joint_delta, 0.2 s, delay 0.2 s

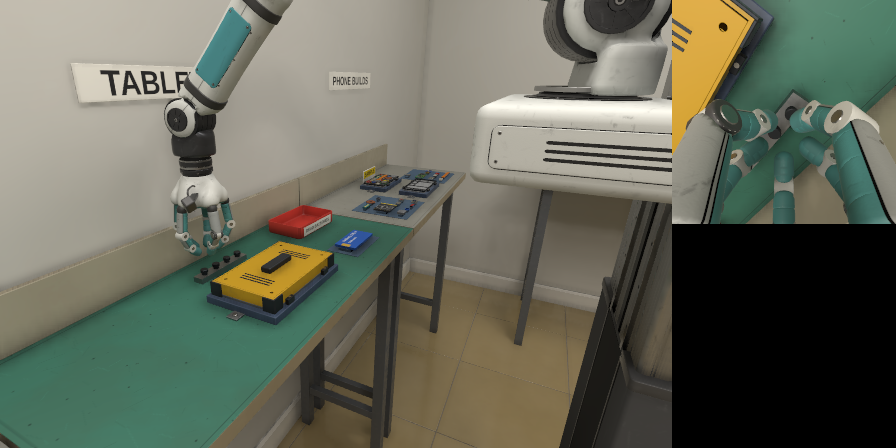R joints -10 62 78 0 40 28, 677 105 80, 1 0 -100, 95 -31 1, 28, tips 0 -22 146, 21 -7 146, 13 17 146, -13 18 146, -21 -7 146. Torso joints 866. Base. Camera 105 640 401, 43 -83 -35, -89 -46 1

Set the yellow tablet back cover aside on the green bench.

R508414638500450492499t500500500i500500500m500500500r500500500l500500500 B500500500
